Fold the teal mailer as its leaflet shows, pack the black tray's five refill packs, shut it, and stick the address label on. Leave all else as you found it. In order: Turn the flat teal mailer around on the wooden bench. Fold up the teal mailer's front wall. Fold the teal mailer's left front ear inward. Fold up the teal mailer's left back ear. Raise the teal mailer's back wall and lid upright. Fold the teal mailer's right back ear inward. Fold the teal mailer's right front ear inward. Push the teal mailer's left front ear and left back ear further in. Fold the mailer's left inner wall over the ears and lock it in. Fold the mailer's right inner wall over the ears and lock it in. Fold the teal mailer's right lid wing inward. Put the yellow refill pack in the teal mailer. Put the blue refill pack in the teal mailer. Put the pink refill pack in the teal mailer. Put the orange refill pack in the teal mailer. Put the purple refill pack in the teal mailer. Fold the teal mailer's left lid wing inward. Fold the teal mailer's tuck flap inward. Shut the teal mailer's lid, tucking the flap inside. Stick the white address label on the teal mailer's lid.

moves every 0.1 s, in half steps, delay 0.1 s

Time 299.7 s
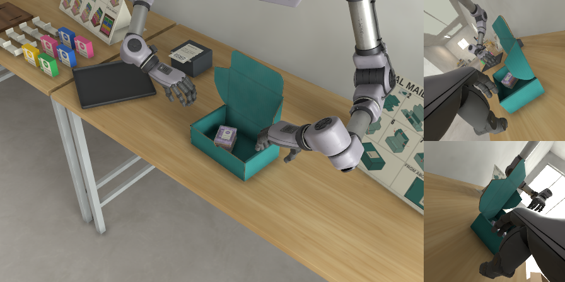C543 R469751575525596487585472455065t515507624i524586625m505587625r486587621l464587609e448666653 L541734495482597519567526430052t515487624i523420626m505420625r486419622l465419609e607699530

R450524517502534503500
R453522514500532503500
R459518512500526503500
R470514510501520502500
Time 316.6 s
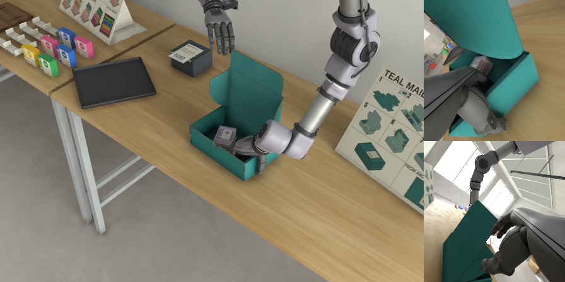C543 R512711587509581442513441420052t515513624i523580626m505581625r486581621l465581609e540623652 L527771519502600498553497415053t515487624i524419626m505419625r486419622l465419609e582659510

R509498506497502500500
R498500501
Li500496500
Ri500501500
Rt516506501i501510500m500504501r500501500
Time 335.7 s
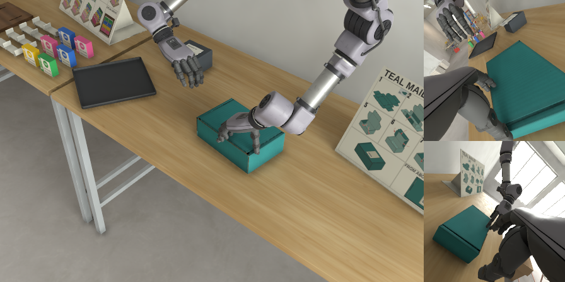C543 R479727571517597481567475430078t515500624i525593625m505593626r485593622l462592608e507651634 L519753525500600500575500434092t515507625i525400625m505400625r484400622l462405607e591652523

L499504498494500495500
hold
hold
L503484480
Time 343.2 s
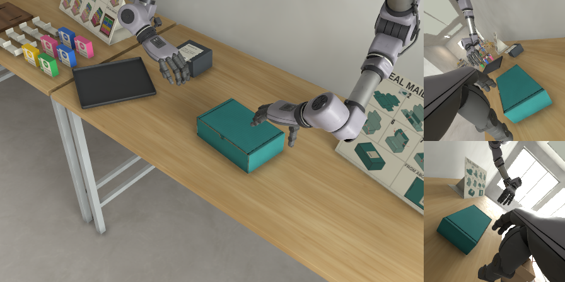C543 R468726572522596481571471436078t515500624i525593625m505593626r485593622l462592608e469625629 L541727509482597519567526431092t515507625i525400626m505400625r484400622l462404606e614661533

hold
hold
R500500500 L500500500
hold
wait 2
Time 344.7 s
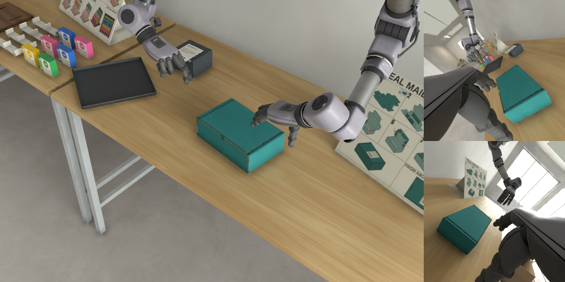C543 R468727572522596480571471436096t515488623i526605624m505606626r489539568l473537561e469625629 L541727509482597519567526431092t515507625i525400626m505400625r484400622l462404606e614661533

hold
hold
R501502502502500499500
R504504505506500498500
R505506511514500495500
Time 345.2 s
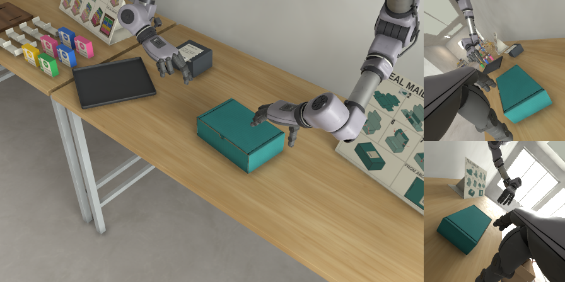C543 R468727573522596482571471436096t515488623i526605624m505606626r489540567l473537559e469625629 L541727509482597519567526431092t515507625i525400626m505400625r484400622l462404606e614661533

R507510520521500492500
R507514527528502492500
R508518534536504488500
R505520541542504489500
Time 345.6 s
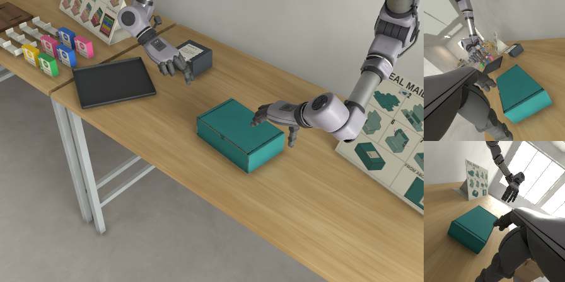C543 R470730579529596502568481430096t515488623i526605624m505606626r489540567l473537559e468627628 L541727509482597519567526431092t515507625i525400626m505400625r484400622l462404606e614661533

R504522546550506491500
R501522556558510495500
R497522560563512498500
R489520563566514502500
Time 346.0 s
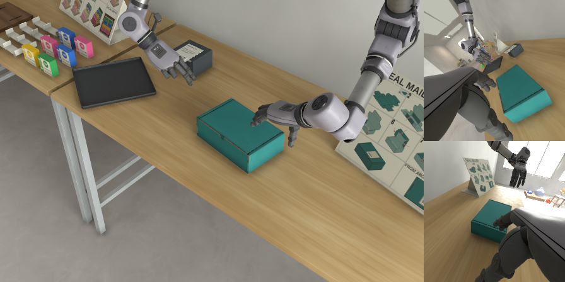C543 R471734591534588534564505423096t515488623i526605624m505606626r489540567l473537559e467630625 L541727509482597519567526431092t515507625i525400626m505400625r484400622l462404606e614661534

R483520565568518508500
R478518568571522515500
R474514566570522521500
R469512562568524525500
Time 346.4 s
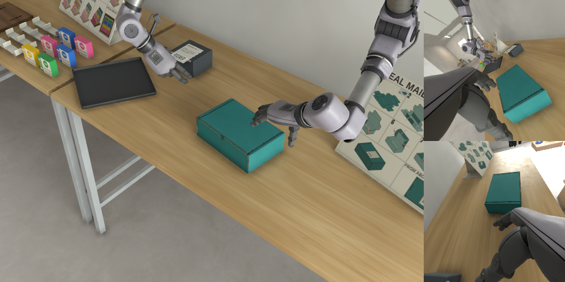C543 R466738608535560572548554431096t515488623i526605624m505606626r489540567l473537559e465633623 L541727509482597519567526431092t515507625i525400626m505400625r484400622l462404606e614661534

R467510559566524529500
R466506555560522531500
R464504549552520534500
R463502544548518535500
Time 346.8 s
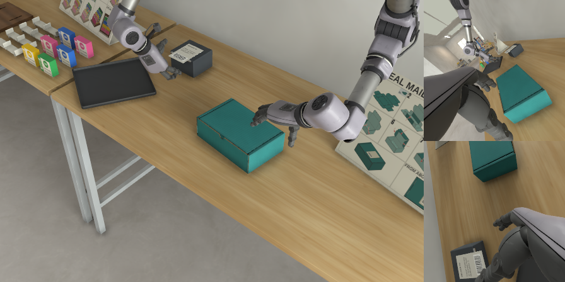C543 R458738621539532586521588457096t515488623i526605624m505606626r489540567l473537559e463636620 L541727509482597519567526431092t515507625i525400626m505400625r484400622l462404606e614661534

R467500536539516533500
R471500528531514529500
R477500522524510522500
R485500513516506515500
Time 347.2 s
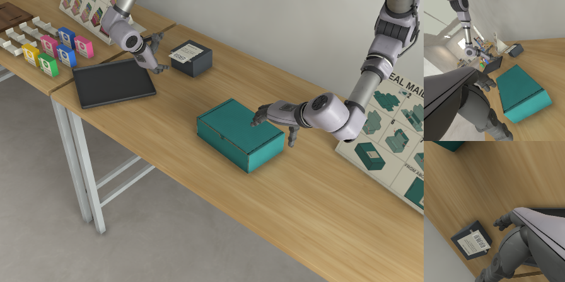C543 R452738628543519588497598480096t515488623i526605624m505606626r489540567l473537559e462637618 L541727509482597519567526431092t515507625i525400626m505400625r484400622l462404606e614661534

R492498509510504510500
hold
hold
hold
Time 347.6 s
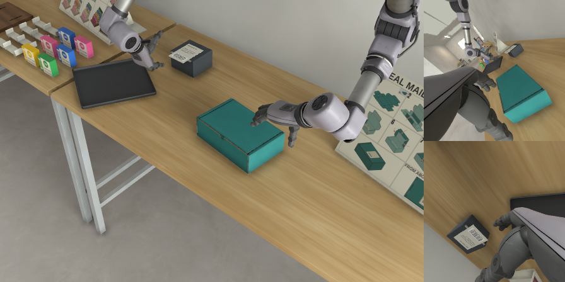C543 R451737629544518588492598484096t515488623i526605624m505606626r489540567l473537559e462637618 L541727509482597519567526431092t515507625i525400626m505400625r484400622l462404606e614661533

hold
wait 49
R502508503502500499500t500504501i500499500m500499499
R506514505t500510502i500496501m500496500
R506518505502500499500t500513502i499493501m500493500
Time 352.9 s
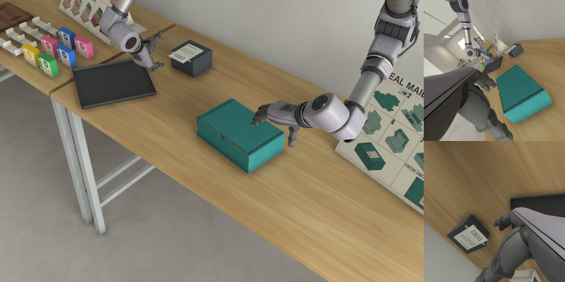C543 R451738630544517588493599485096t515490623i526604625m505605625r489540567l473537559e463639617 L541727509482597519567526431092t515507625i525400626m505400625r484400622l462404606e614661534

R505520506503500500500t500513501i499491501m500490500
R508520507503500500500t500511500i499490500m500489500
R508520507502498499500t500510500i499490500m500489500
R508520507502498499500t500510500i499490500m500490500
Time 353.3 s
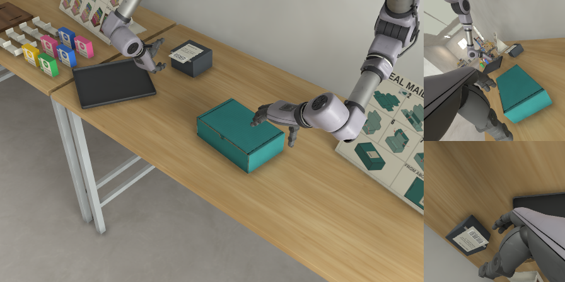C543 R453743631544515588493599487071t515506625i525592626m505593625r489540567l473537559e465643615 L541727509482597519567526431092t515507625i525400626m505400625r484400622l462404606e614661534

R505520506503500498500t500511500i499490500m500490500
R506522505t500511500i499490500m500490500
R508522507503500500500t500510500i499490500m500489500
R509520508503498500500t500507500i499490500m500489500
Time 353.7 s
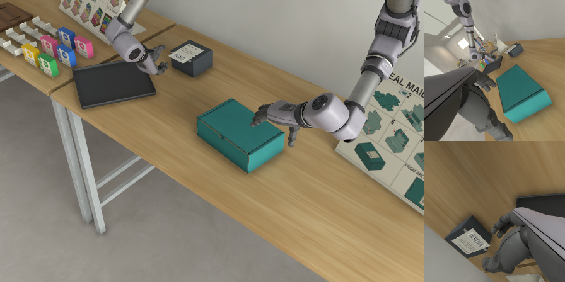C543 R455748633544512589494599489042t515521625i523577626m505578625r489540567l473537559e467648611 L541727509482597519567526431092t515507625i525400626m505400625r484400622l462404606e614661534

R508520507502498499500t500502500i499494500m500495500
R505520506502500499500t500502500i500495500m500495500
R506520505502500499500t500503499i500497499m500498499r500500499
R506518505502500499500t501509498i500495499m500496499r500501498l500501499
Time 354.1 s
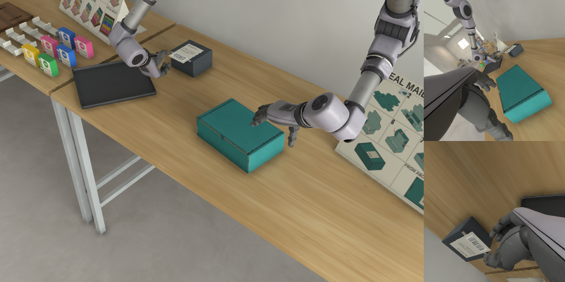C543 R456751634544511589495599490032t515524625i523570626m505571625r489540567l473537559e468652607 L541727509482597519567526431092t515507625i525400626m505400625r484400622l462404606e614661534

R506516505502500499500t500500499i500499500m500498500r500501500l500501500
R505512506t500497500
R502510503503500500500r500500501l500500501
R503508500t500498501
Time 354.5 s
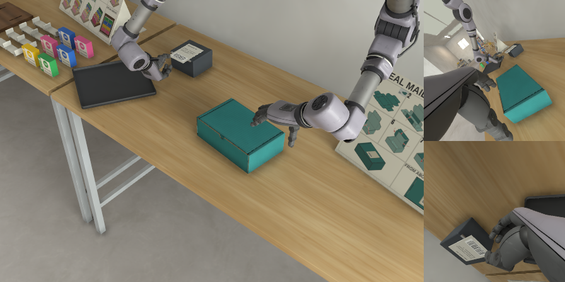C543 R457755636544509589496600492028t515525624i522568625m505569625r489541566l473538559e468655604 L541727509482597519567526431092t515507625i525400626m505400625r484400622l462404606e614661534

hold
hold
hold
R509504513500498500500t500502500i500498500m500499500
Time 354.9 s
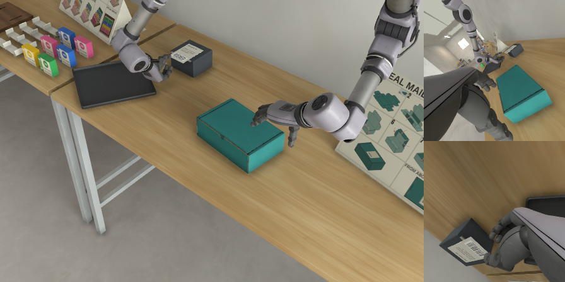C543 R457755636544508589496600493029t515524625i522568626m505569625r489540566l473538560e468655603 L541727509482597519567526431092t515507625i525400626m505400625r484400622l462404606e614661534

R521506525t500504499
R525506527t500509498i500496499m500496499r500500498l500500498
R519502523t500501500i500499500m500499500r500499500l500499500
R517500520i500501500
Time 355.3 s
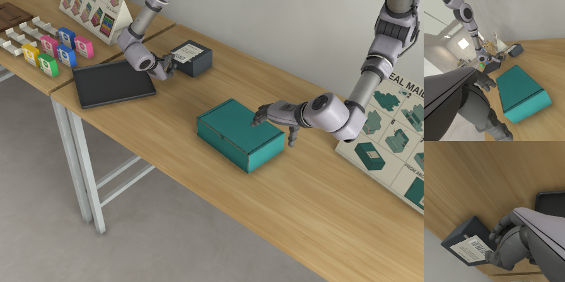C543 R462756641544508590496600493020t515530623i522565625m505566625r489540565l473538559e470655605 L541727509482597519567526431092t515507625i525400626m505400625r484400622l462404606e614661533

R517500520r500500501l500500501
R512500513
hold
hold
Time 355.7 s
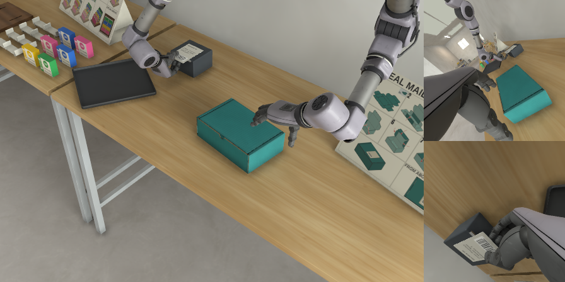C543 R464756644544508590496600493024t515527624i522567625m505567625r489540566l473538560e471654607 L541727509482597519567526431092t515507625i525400626m505400625r484400622l462404606e614661533

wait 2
Rt500504500i500497500m500497500
Rt500505500i500495500m500495500
Rt500505500
Rt500504500i500495500m500495500
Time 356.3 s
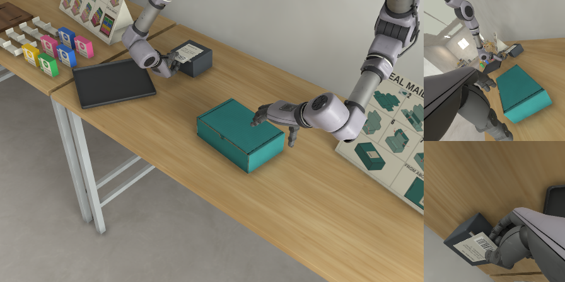C543 R464756643543508590496600493016t515532624i522563625m505563625r489540566l473538560e471654606 L541727509482597519567526431092t515507625i525400626m505400625r484400622l462404606e614661533

Rt500504500i500495500m500495500
Rt500504500i500495500m500495500
Rt500504500i500495500m500495500
Rt500504500i500495500m500495500
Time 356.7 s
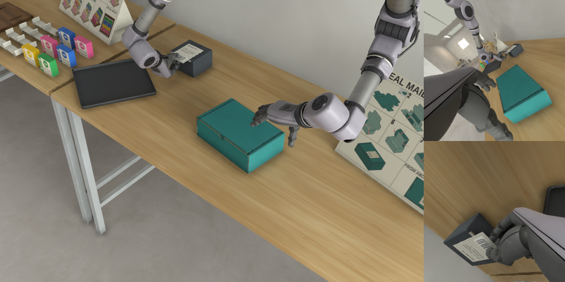C543 R464756643543508590496600493005t515537624i521557625m505556625r489540566l473538560e471654606 L541727509482597519567526431092t515507625i525400626m505400625r484400622l462404606e614661533

Rt500504500i499494500m500495500
Rt500504500m500496500
Rm500499500
Rt500505498i500498499m500498499r500500499l500500499
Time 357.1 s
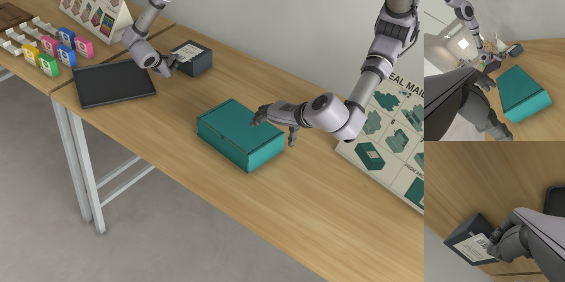C543 R464756643543508590496600493000t515539625i521552626m505552626r489540566l473538560e471654606 L541727509482597519567526431092t515507625i525400626m505400625r484400622l462404606e614661533

Rt501509497i500496498m500496498r500500497l500500498
Rt501511496i500494498m500495497l500500497
Ri500494497r500500497
Rt501511496i499493497m500494497r500500497l500500498
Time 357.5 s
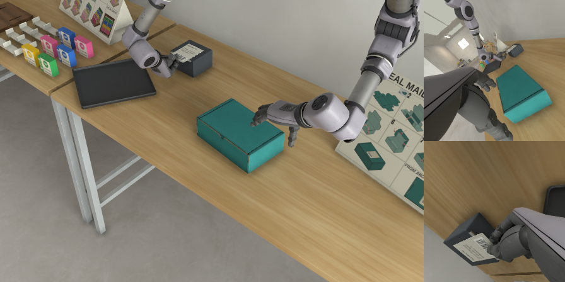C543 R464756643543508590496600493000t515540624i521552625m505552625r489540563l473538557e471654606 L541727509482597519567526431092t515507625i525400626m505400625r484400622l462404606e614661533

Rr500500497l500500498
Rr500500497l500500498
Rr500501497l500500498
hold
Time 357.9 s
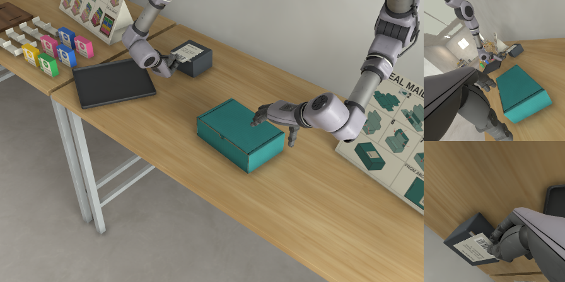C543 R464756644543508590496600493000t515541624i521552625m505552625r489540560l473538555e471654607 L541727509482597519567526431092t515507625i525400626m505400625r484400622l462404606e614661533

Rr500501498l500501498
R499492498
R495478496r500501498l500501498
R492464493498500501500
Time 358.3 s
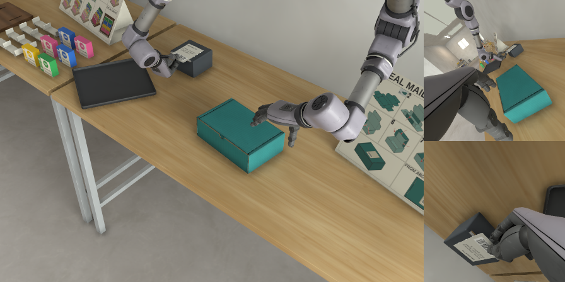C543 R464755643543508590496600493000t515541624i521552625m505551625r488541557l473539552e471652609 L541727509482597519567526431092t515507625i525400626m505400625r484400622l462404606e614661533

R490456490497500502500
R489448488496502501500m500496498r500501499l500501499
R485442483494502502500
R484440482492500503500
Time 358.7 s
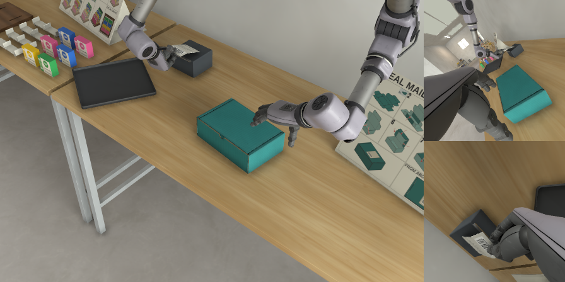C543 R462745641543512589495599489000t515541624i521552625m505551625r488543556l472539551e469641619 L541727509482597519567526431092t515507625i525400626m505400625r484400622l462404606e614661533

R487446485492500503500
R490462490494502502500
R494482495
hold
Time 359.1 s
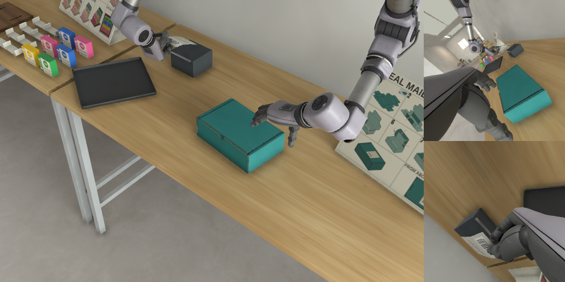C543 R459735638543518589492598484000t515541624i521552625m505551625r488543555l472540551e464631623 L541727509482597519567526431092t515507625i525400626m505400625r484400622l462404606e614661533

hold
hold
R506492491496498491500
R512484479489496481500
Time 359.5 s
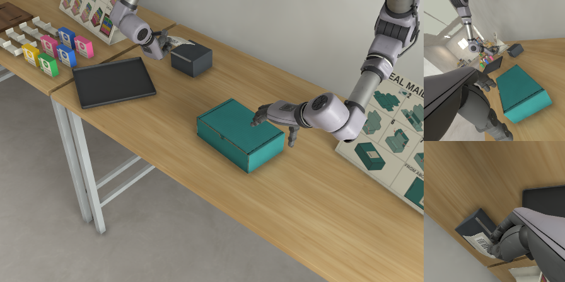C543 R459735637543517588493598484000t515541624i521552625m505551625r488543555l472540551e464631623 L541727509482597519567526431092t515507625i525400626m505400625r484400622l462404606e614661533

R515476469483494473500
R520470463478494464500
R524466458473492460500
R522466459472492461500
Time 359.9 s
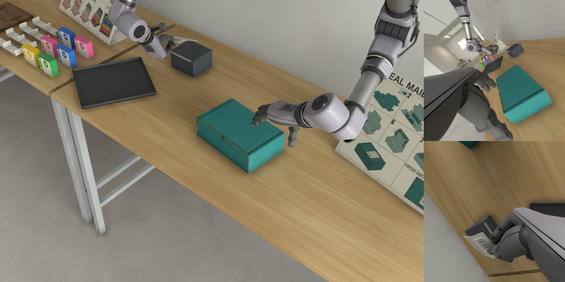C543 R463729630543520588517594470000t515541624i521552625m505551625r488543555l472540551e461628624 L541727509482597519567526431092t515507625i525400626m505400625r484400622l462404606e614661533

R523466461469490461500
R524468462469490461500
R527470465467490462500
R529472469463488463500
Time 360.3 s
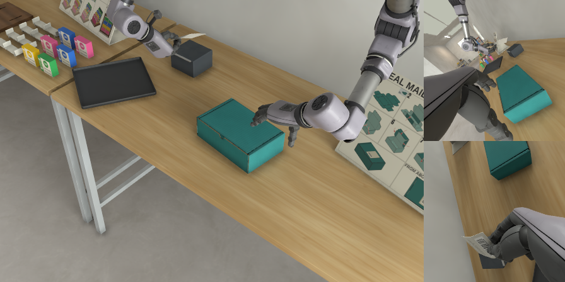C543 R469722620543529585548572451000t515541624i521552625m505551625r488543555l472540551e459625624 L541727509482597519567526431092t515507625i525400626m505400625r484400622l462404606e614661533

R530476470460488462500
R532478472458486464500t502512496i499494498l500501500
R534482475455486466500
R535486480452486468500
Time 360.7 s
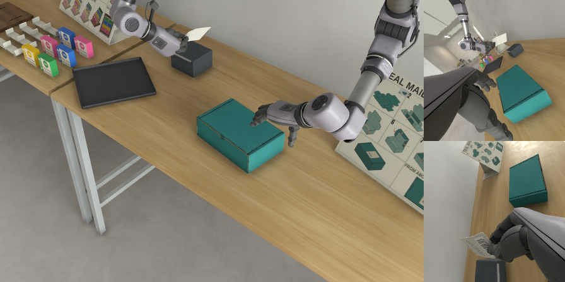C543 R476717614544544578570538439000t515541624i521552626m505551625r488543555l472540551e461624625 L541727509482597519567526431092t515507625i525400626m505400625r484400622l462404606e614661533

R537490480450486469500
R540494480447484472500
R543500484443484473500
R545504484442484475500
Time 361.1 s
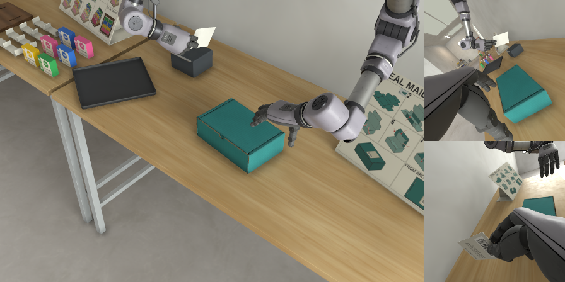C543 R484716610547560565580502440000t515541624i521552626m505551625r488543555l472541551e465625627 L541727509482597519567526431092t515507625i525400626m505400625r484400622l462404606e614661533

R548508485440484479500
R551510482437484479500
R554512483434484481500
R556514481435484486500
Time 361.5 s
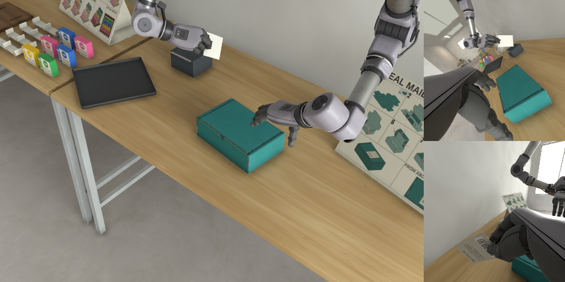C543 R495719605552576539584464459000t515541624i521552626m505551625r488543555l472541551e474629629 L541727509482597519567526431092t515507625i525400626m505400625r484400622l462404606e614661534

R560516481433484487500
R562518477431486491500
R565518474430486492500
R559516476435484496500
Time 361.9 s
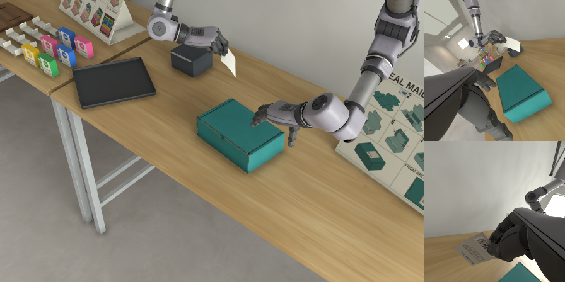C543 R510723598557582498582443498000t515541624i521552626m505551625r488543555l472541551e485633630 L541727509482597519567526431092t515507625i525400626m505400625r484400622l462404606e614661534

R537510483459490498500
R512502493
hold
hold
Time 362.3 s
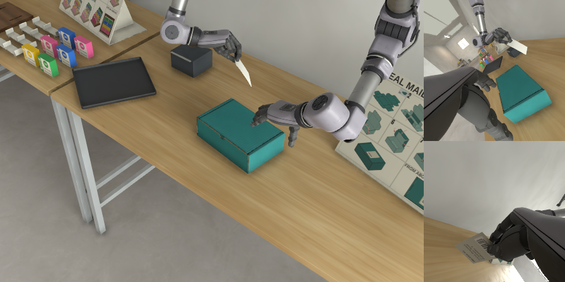C543 R515724596558580486581443512000t515541624i521552626m505551625r488543555l472541551e490634630 L541727509482597519567526431092t515507625i525400626m505400625r484400622l462404606e614661534

R514504495484496499500
R528506487470492497500
R534508482466492498500
R536508481463492500500
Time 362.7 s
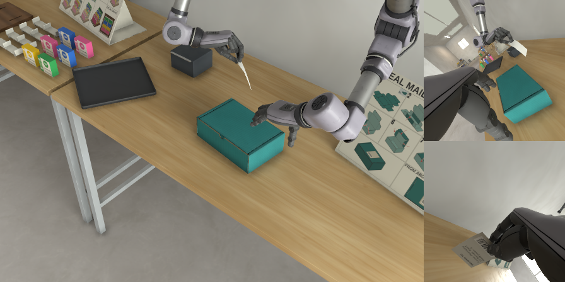C543 R520725593560576475579445525000t515541624i521552626m505551625r488543555l472541551e494636629 L541727509482597519567526431092t515507625i525400626m505400625r484400622l462404606e614661533

R547508473448488501500
R561510465437484502500
R565510460431482504500
R564506458429482505500
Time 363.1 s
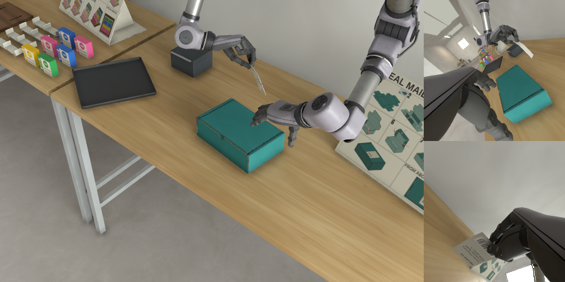C543 R532727585564560451576464554000t515541624i521552626m505551625r488543555l472541551e504638627 L541727509482597519567526431092t515507625i525400626m505400625r484400622l462404606e614661534

R558504457432482505500
R554504458434480508500
R549502459435478510500
R545500460438478511500
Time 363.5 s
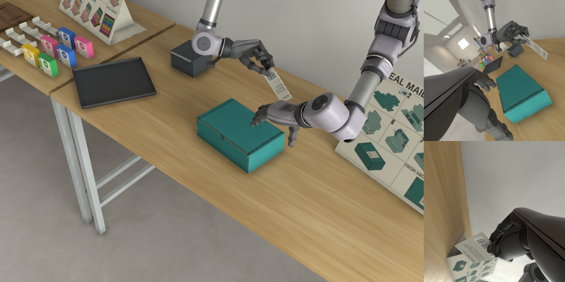C543 R545726576570534437566501575000t515541624i521552626m505551625r488543555l472541551e515641623 L541727509482597519567526431092t515507625i525400626m505400625r484400622l462404606e614661534

R540500460439478512500
R534500462441478514500
R527500465445476516500
R521500467446476517500
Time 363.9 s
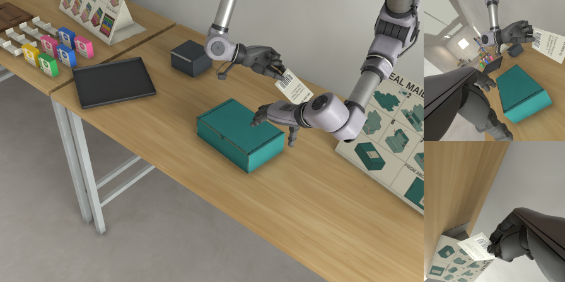C543 R553726568579513440551541575000t515541624i521552626m505551625r488543555l472541551e522642620 L541727509482597519567526431092t515507625i525400626m505400625r484400622l462404606e614661534

R515500467446474517500
R509500469450474519500
R502502472453474520500
R498504474454472521500
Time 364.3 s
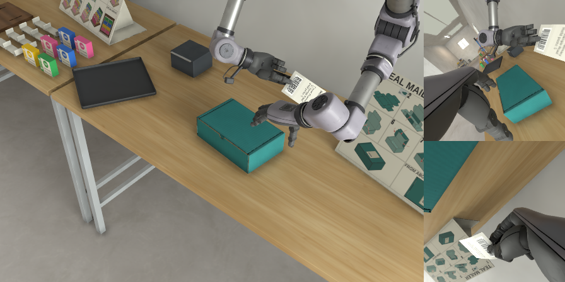C543 R556725562587504451531571562000t515541624i521552626m505551625r488543555l472541551e527643618 L541727509482597519567526431092t515507625i525400626m505400625r484400622l462404606e614661534

R491504474455472523500
R487504475458470524500
R481504477459470525500
R478502477460470527500
